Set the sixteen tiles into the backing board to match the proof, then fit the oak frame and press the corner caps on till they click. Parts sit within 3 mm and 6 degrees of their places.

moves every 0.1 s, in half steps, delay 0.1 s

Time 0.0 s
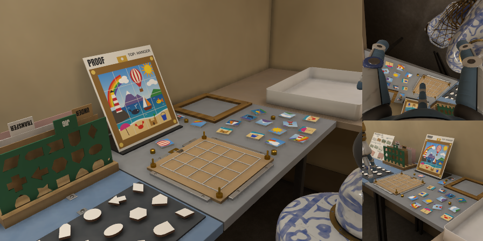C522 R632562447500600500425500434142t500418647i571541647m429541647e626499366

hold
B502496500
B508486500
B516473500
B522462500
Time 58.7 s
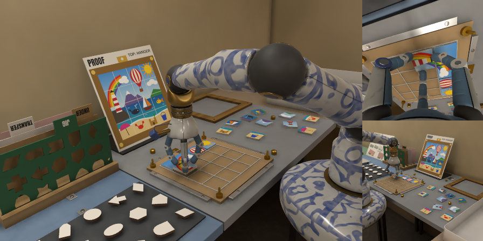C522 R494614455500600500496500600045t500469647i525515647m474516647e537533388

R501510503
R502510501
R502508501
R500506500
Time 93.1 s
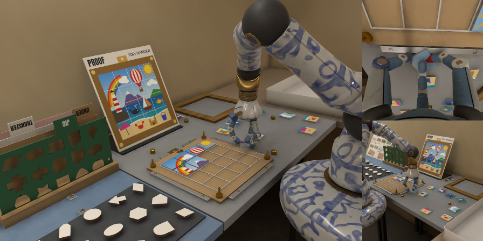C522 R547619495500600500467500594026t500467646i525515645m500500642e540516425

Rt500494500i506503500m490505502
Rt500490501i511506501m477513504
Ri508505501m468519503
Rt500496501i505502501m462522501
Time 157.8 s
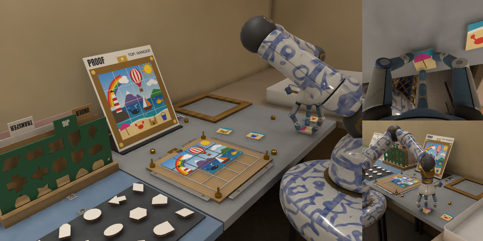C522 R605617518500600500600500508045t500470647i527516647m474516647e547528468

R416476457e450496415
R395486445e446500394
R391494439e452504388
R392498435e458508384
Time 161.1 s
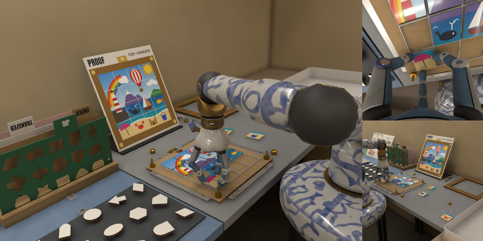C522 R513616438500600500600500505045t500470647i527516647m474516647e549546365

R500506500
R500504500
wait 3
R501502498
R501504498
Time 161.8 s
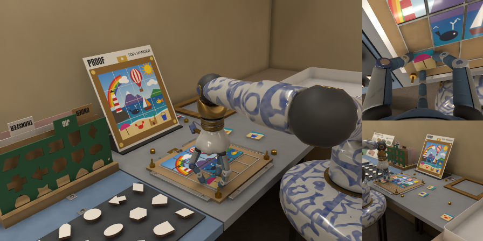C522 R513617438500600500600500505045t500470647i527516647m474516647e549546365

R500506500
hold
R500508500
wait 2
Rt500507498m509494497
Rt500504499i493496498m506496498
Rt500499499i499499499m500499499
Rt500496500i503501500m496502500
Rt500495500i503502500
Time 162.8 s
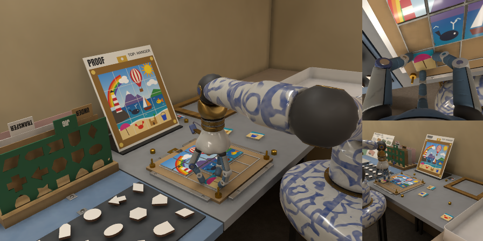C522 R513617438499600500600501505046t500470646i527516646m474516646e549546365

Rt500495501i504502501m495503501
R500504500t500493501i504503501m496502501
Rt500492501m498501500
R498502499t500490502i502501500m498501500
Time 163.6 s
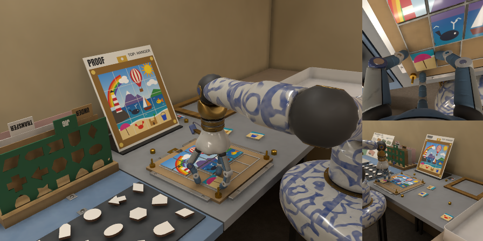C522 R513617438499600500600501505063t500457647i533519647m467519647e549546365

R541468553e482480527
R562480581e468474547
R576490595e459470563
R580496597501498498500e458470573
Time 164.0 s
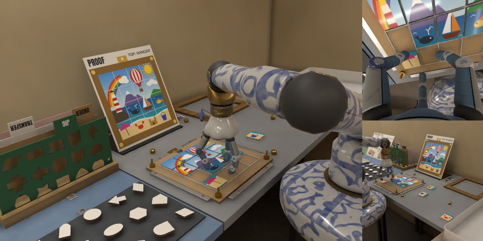C522 R521611448499600500600501505062t500461646i534519647m467519647e546541371

R581498597e457472584
R581500597e458474593
R584500596e463474602
R587500595e469478610
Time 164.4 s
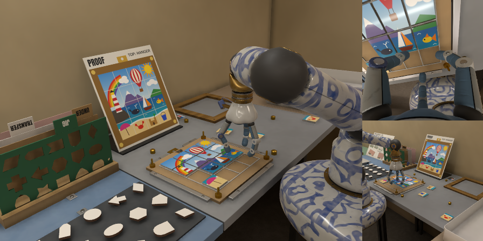C522 R539610469499600499600501505062t500461646i534519647m467519647e537534389

R587500593501498498500
R587500593
R587500593
R588500592e505488623
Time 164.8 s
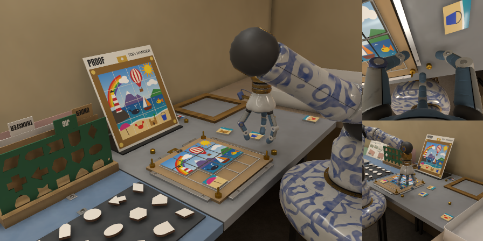C522 R557610489499600499600501506062t500461646i534519647m467519647e532528415

R589500590e513496622
R591500590e522498621
R593498589503498499500e534500619
R592498587e542504616
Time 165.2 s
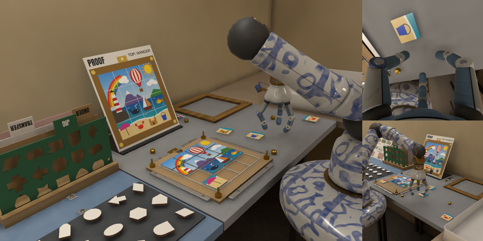C522 R577610508499600499600501506062t500461646i534519647m467519647e535526442

R593500585e550508611
R595500586e556512607
R597502586e564518603
R594502583e570522595
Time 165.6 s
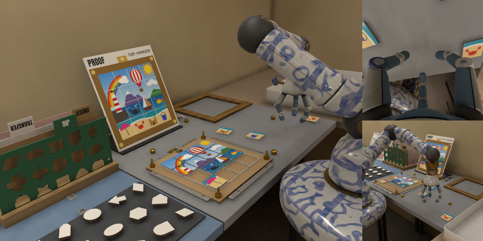C522 R597610526500600499600500507062t500461646i534519647m467519647e546528466

R587506574e569524581
R576510563503498499500e563524568
R553516545e543522548
R530520527
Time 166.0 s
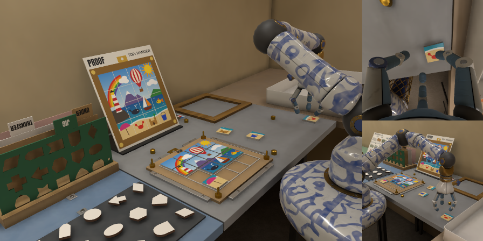C522 R616611542500600499600500508062t500461646i534519647m467519647e561533484

R513518512
R503512503502500501500t500502500i497498500m502499500
R500506500t500504500i496498500m504498500
Rt500501500i499499500m501499500
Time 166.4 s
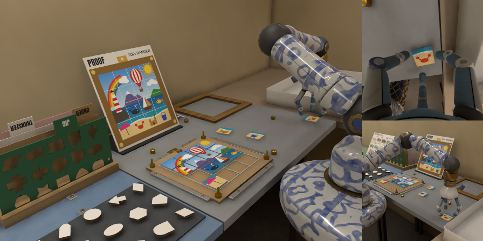C522 R620615545500600500600500508061t500461646i533519647m467519647e564535488

Rt500504500i495497499m506497499
Rt500502500i499499500m501499500
Ri496498499m503498499
Ri501501500m499500500
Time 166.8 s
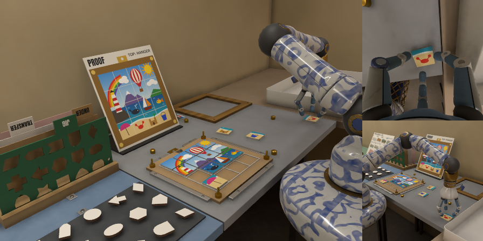C522 R620615545500600500600500508052t500465646i529517646m471517646e564535488

R500500500
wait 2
R500510500
R498518499
R499518502
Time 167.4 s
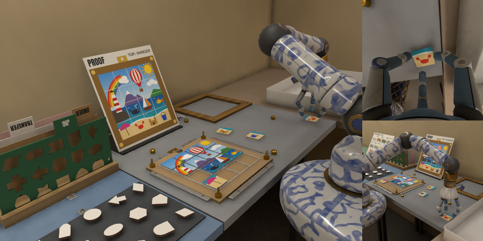C522 R620616545500600500600500508053t500465646i530517646m470517646e564536489

R500512500
R500508500
hold
hold
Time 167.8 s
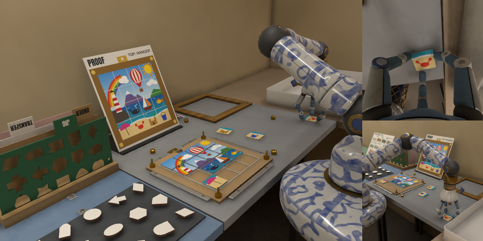C522 R620619545500600500600500508053t500465646i530517646m470517646e564537489

R500500500t500502500i498499500m502499500
Rt500504500i496498500m504498500
Rt500504500
Rt500504500i496498500m504498500
Rt500504500i499499500m499501500
Rt500504500i501500500
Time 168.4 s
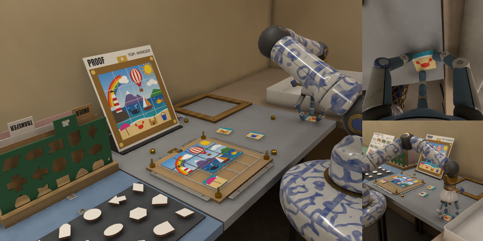C522 R620619545500600500600500508046t500470646i527516647m473515647e564537489

Rt500501500i498499500m502499500
Rt500504498i494496498m507496498
Rt500506498i490494497m510494497
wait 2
R497484497
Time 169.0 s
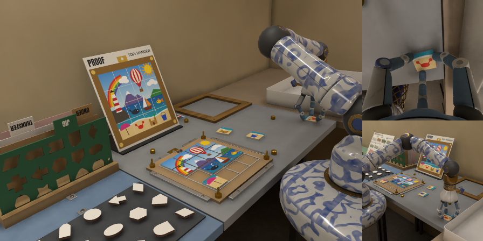C522 R620619545500600500600500508046t500470646i527516647m473515647e564537489

R489468491
R460466466500502500500e462478461
R426474442e436474435
R407484426e426472416
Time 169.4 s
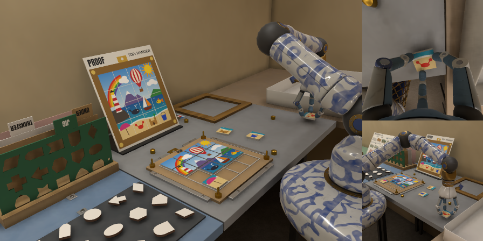C522 R616614542499600500600500508046t500470647i527516647m473515647e560534485

R404494418e428474406
R404498416498502499500e434480400
R404498416e441484394
R405500414e449490391
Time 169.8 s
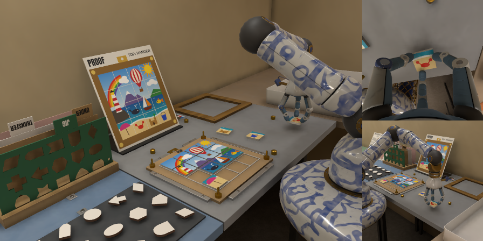C522 R595612526500600501600500507046t500470647i527516647m473515647e545528465

R406500413e453494386
R407500411497502501500e462498381
R407500411e471502378
R409500410e480506373
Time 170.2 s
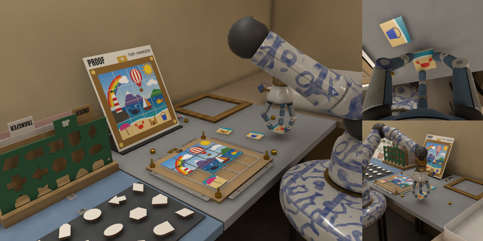C522 R575612507500600501600500506046t500470647i527516647m473515647e535526440

R412500408498502499500e489512373
R413500407e500516373
R413500405e510520374
R416500404499502502500e520524381
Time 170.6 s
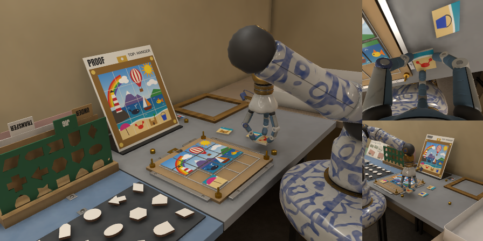C522 R556612488501600500600499505046t500470647i527516647m473515647e532529412

R416502404e528524386
R417500402e536524394
R419500403e541526404
R427500408e541524419
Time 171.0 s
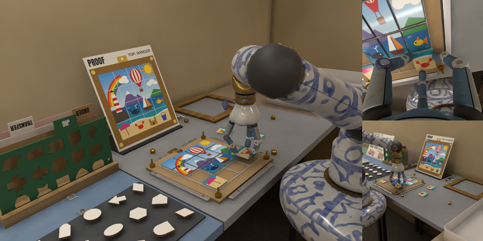C522 R538612467500600501600500504046t500470647i527516647m473515647e538534386

R436502418e538520438
R453502440e527514459
R469502459e516510476
R484506481497502501500
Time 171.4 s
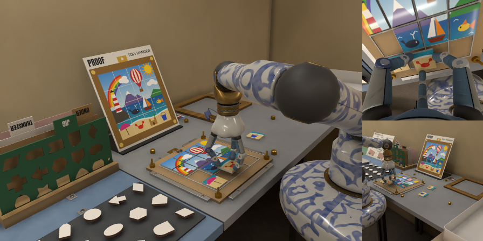C522 R524613450500600501600499504046t500470647i527516647m473515647e546539372

R494510493
R498508499499500502500
hold
hold
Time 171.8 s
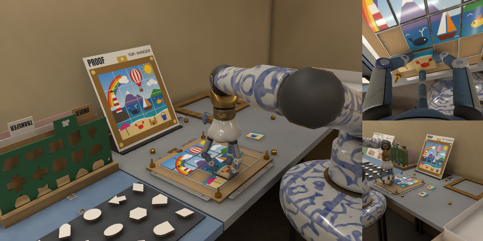C522 R522614447500600500600500503046t500470647i527516647m473515647e546540370

hold
R501508503500498500500
R501514503
R501514503
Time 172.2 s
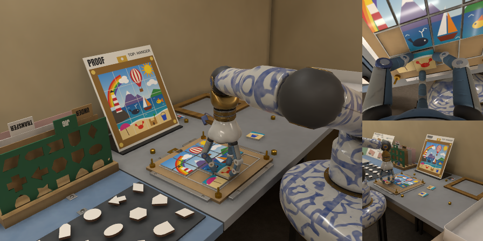C522 R522616448500600500600500504046t500470647i527516647m473515647e546541371

R502510501
R500508500
R500506500
hold
hold
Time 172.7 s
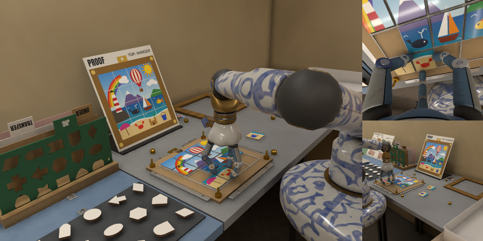C522 R522617448499600500600501504046t500470646i527516646m473515646e545541371

Rt500505498i492495497m508496497
Rt500501499i497497499m504498499
Rt500496500i502500500m499501500
Rt500495500i503501500m497502500
Rt500494500i504502500
Rt500494501m496503501
Rt500493502i503502501
Rt500492502i501500500m499501500
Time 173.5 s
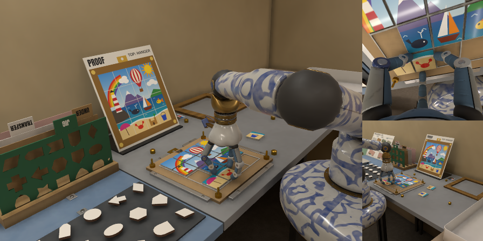C522 R522617448499600500600501504051t500469645i530518646m470518647e545541371

Rt500490502i501500500
R497502501
R497498501t500485502i503502500m497502500
R496496500t500484502
R497484507t500484502
R502468522501498498500t500493501
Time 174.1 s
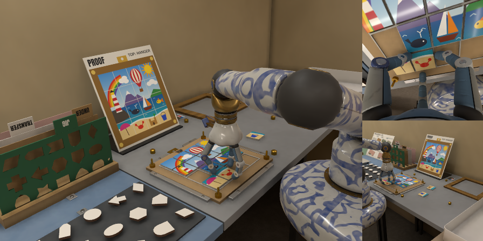C522 R522617448499600500600501504060t500461646i533519647m468519646e545541371

R507464557500496500500t500505500
R511476597500494500500t500508499e449480583
R513488624500492500500e437488608
R513494633500490500500
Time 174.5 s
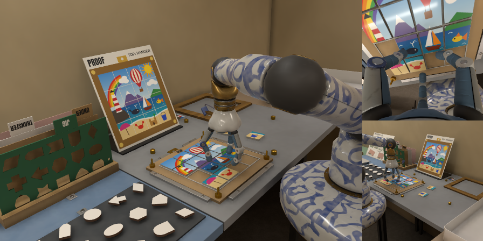C522 R524611460500600500600500507064t500458647i534520647m466520647e540537381

R515498635500488500500t500501500
R516500636502488501500
R515500635502488501500e473506627
R515500633502490501500e481516628
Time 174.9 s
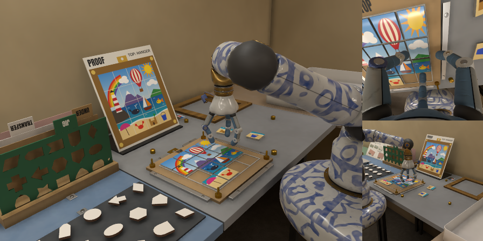C522 R527610489500600499599500515062t500461646i534520647m466520647e529534409

R514504631502490501500e491516624
R515506624504490501500e502518619
R510510603e506520597
R507518569501496503500e506520565
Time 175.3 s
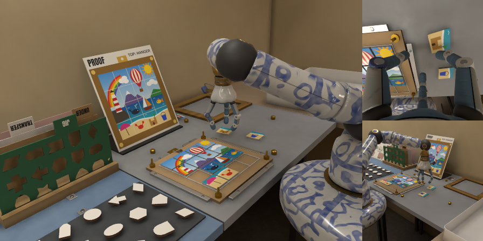C522 R530611517501600499597500523062t500461646i534520647m466520647e527538437

R502520538
R500518515
R499512502t500505500i496498500m504498500
Rt500503499i496497499m504497499
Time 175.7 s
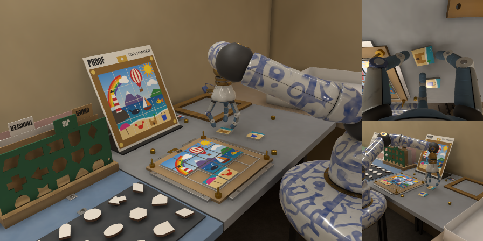C522 R531614527500600499597500525062t500461646i534520647m466520647e528541447

Rt500501500i498499500m501499500
R500500500t500501500i499499500m501499500
Rt500505500i495497499m505497499
Rt500500501i499500500m501500500
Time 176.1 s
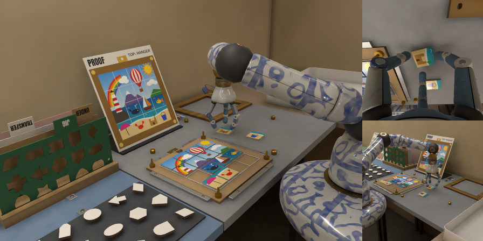C522 R531615527500600499597501524055t500464646i531518646m469518646e528541446

Rt500503499i495497499m505497499
Rt500499500i502501501m498501501
hold
hold
R500508500i501501500
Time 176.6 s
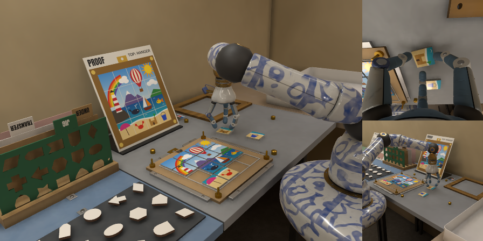C522 R531615527499600499597501524052t500466646i529517647m471517647e528541446

R501518498
R501518498
R500512500
R500508500
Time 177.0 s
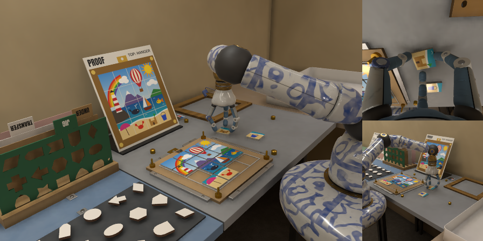C522 R531618527499600499597501524053t500466646i530517646m470517647e528542446

hold
R500502500
Rt500502500i498499500m503498500
Rt500504500i496498500m504497500
Rm504497500
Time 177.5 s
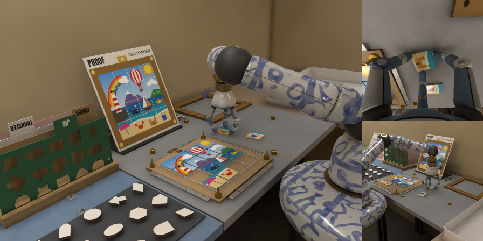C522 R531619527499600499597501524052t500466646i530517646m470517647e528543447

Rt500504500i496497500m505497500
Rt500504500i496497500m505497500
Rt500499500i500499500
Rt500502499i496498498m504498498
Rt500506498i492495497m509495496
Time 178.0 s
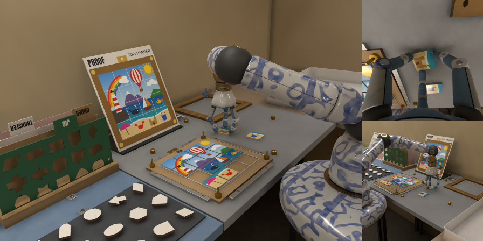C522 R531619527500600499597501524045t500469647i527516647m473515648e528543447

Rt500507498i490495497m509495496
hold
hold
R501484496
R502468486500494500500
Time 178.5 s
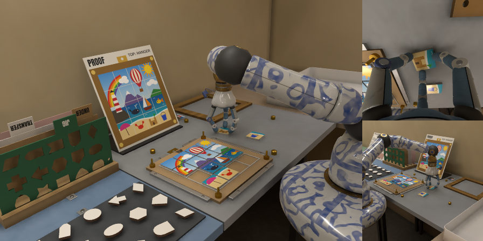C522 R531619527500600499597501524045t500469646i527515647m474515647e528543447

R502468447500476500500e498470445
R501476406500456500500e498462409
R502484382501440498500
R504492377501428498500
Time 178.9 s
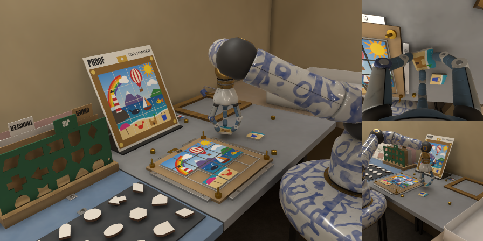C522 R531613513499600500589501546045t500469646i527515647m474515647e528537436

R506498373499420497500e532450388
R504498372499418497500e544452391
R504498372499418497500e556454393
R503500374498422499500e566456401
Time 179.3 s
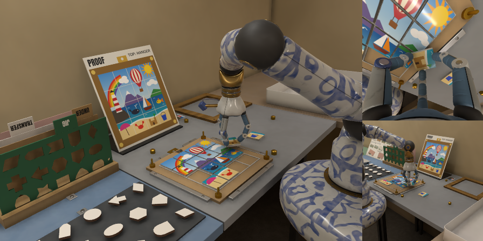C522 R532612486499600501549499587045t500469646i527516647m474515647e535525411

R505500381496432499500e568464411
R504500394497444497500
R504502422499460497500
R502502447498476499500
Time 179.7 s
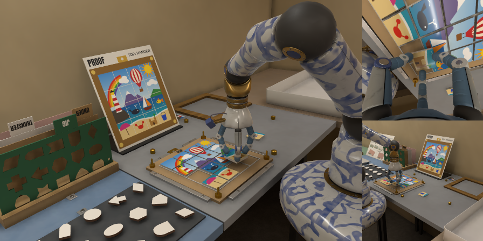C522 R533613462499600500504500600045t500469646i527516647m474515647e549518391

R500506474498488499500
R500508489
R501508498
R500504500
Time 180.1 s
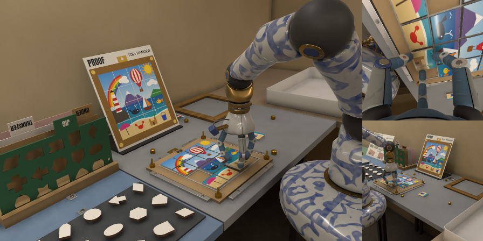C522 R533614457500600500496500600045t500469646i527516647m474515647e554516386

hold
R500500500
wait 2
R499502504500498500500
R498504506
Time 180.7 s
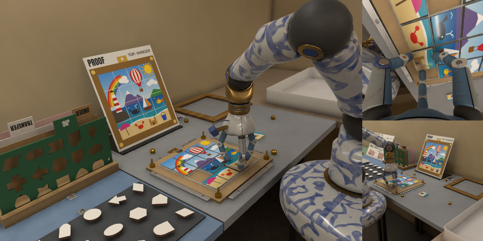C522 R533614457500600500496500600045t500469646i527516647m474515647e553516386

R498506506
R499506502
R500506500
R500506500
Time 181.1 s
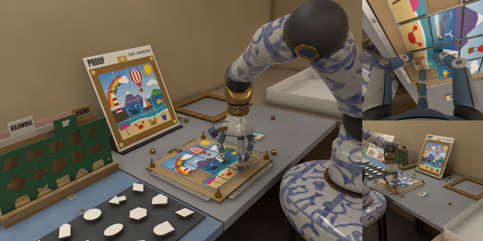C522 R533616457500600500495500600045t500469646i527516647m474515647e552517387

R500504500
R502504501
hold
hold
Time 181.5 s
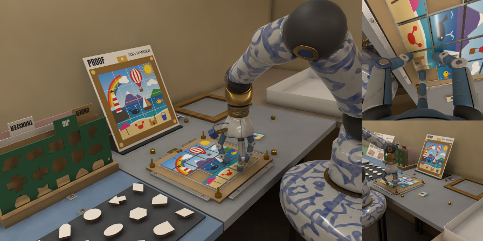C522 R533617457500600500495500600045t500469647i527516647m474514647e552517388

hold
Rt500507498i492495497m508496497
R500500500t500503499i497498499m503499499
Rt500498500i502501500m498502500
Rt500496500i504502500m495503500
hold
Ri505503500
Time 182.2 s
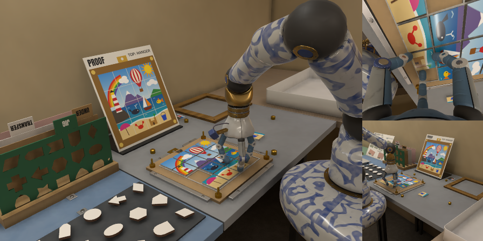C522 R533617457500600500495500600047t500467647i527516646m473516647e552517388

Ri505503500
Rt500498500
Rt500496500i506504501
hold
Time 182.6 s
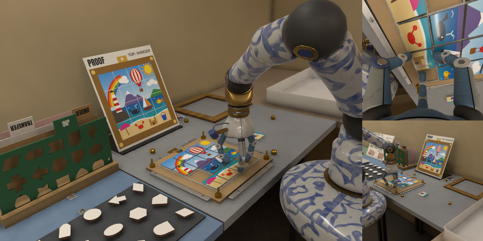C522 R533617457500600500495500600053t500466646i530517646m469518647e552517388

R498498499t500493501i507504501m497502500
R500494500t500497501i507504501
R503484508500504500500t500499500i504502500
R510470523500512500500i499499500
